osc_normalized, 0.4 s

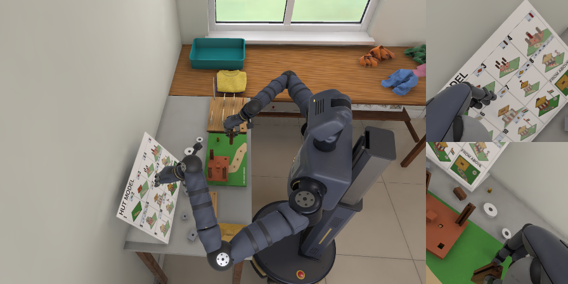R 457 -177 121, 0 0 -100, 97 25 0, 6, tips 15 31 124, 16 58 125, 7 45 63, -11 42 56, -22 42 51. L 574 242 243, 0 0 -100, -100 0 0, 96, tips 15 12 123, 21 -106 124, 4 -106 125, -13 -107 122, -28 -104 102. Base. Camera 201 717 1187, 24 -59 -77, -94 -33 -4

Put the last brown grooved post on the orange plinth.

[0.010, 0.481, -0.044, 0.000, 0.000, 0.000, 1.00, 0.000, 0.000, 0.000, 0.000, 0.000, 0.000, 0.000, 0.000, 0.000, 0.000, 0.000, 0.000, 0.000, 0.000, 0.000, 0.000, 0.000, 0.000, 0.000, 0.000, 0.000, -1.00, 0.000, 0.000, 0.000, 0.000, 0.000, 0.000, 0.000, 0.000, 0.000, 0.000, 0.000, 0.000, 0.000, 0.000, 0.000, 0.000, 0.000, 0.000]
